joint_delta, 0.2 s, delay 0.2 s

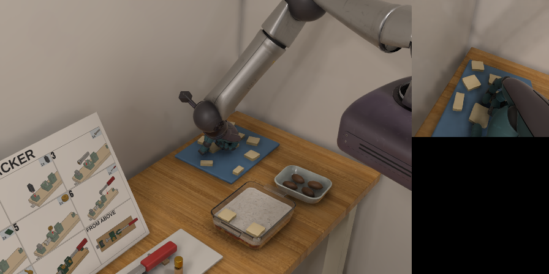R joints 5 93 36 74 68 -67 -3, 605 60 9, 34 4 -94, 12 -99 0, 22, tips 17 21 106, 17 74 107, 6 43 74, -10 40 66, -22 39 59. Torso joints 933. Camera -405 953 935, 63 -54 -55, -64 -77 3

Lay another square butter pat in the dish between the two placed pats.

R499501500499500500500494t500501500i500495500m500500500r500500500l500500500
